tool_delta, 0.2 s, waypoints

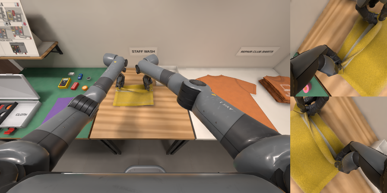R 21 601 529, 15 85 -50, -26 53 81, 0, tips 19 42 122, 25 59 125, 6 57 124, -14 43 57. L -188 596 541, -16 86 -49, -26 -52 -82, 0, tips 17 -46 120, 24 -58 125, 6 -58 125, -13 -52 121. Base. Head 0 53. Camera 1435, 0 80 61, 100 0 0

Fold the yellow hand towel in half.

R496506499500500500500t502522489i499485494m500487494r500500500 L498494505499500500500t503482491i498517494m500510495r500498500 B500500500 E502500
